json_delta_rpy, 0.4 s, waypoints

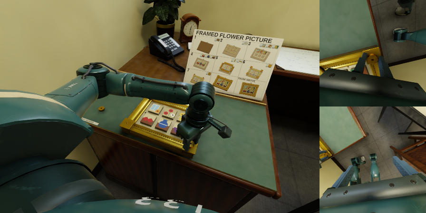R 373 -185 1047, 0 0 -100, 0 -100 0, 110. L 399 147 817, 0 0 -100, -97 26 0, 34. Base. Head 37 43. Camera 95 50 1272, 58 44 -68, 61 -80 0

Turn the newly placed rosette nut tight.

{"right": {"position": {"x": -0.1, "y": 0.0, "z": -0.2}}, "left": {"position": {"x": 0.1, "y": 0.3, "z": -0.1}, "rotation": {"roll": 0.1, "pitch": -0.1, "yaw": 52.5}}, "head": {"pan": -0.1, "tilt": 0.0}}
